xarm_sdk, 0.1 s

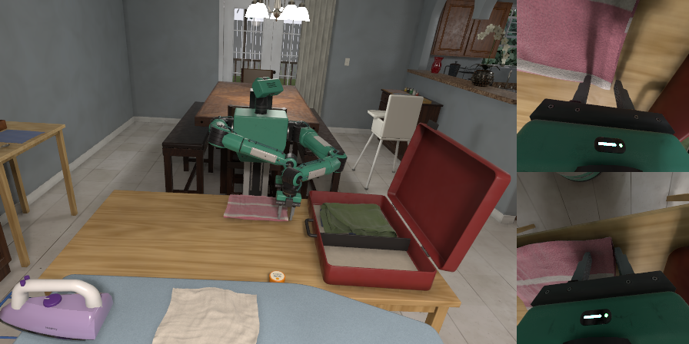R 540 127 822, 0 -7 -100, 1 100 -7, 45. L 716 120 824, 1 -7 -100, 2 100 -7, 45. Base. Camera 2038 -70 1633, -91 4 -41, 1 100 6
right.set_servo_cartesian([540.2, 127.1, 822.4, -176.0, 0.3, 179.5])
right.set_gripper_position(348)
left.set_servo_cartesian([715.8, 119.9, 824.4, -176.0, 0.4, 179.1])
left.set_gripper_position(345)
base.move(0.0, 0.0, 0.0)

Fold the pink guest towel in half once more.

right.set_servo_cartesian([539.6, 126.7, 821.4, -176.0, 0.3, 179.5])
left.set_servo_cartesian([716.1, 120.1, 822.2, -176.1, 0.4, 179.1])
base.move(-0.1, 0.0, 0.0)
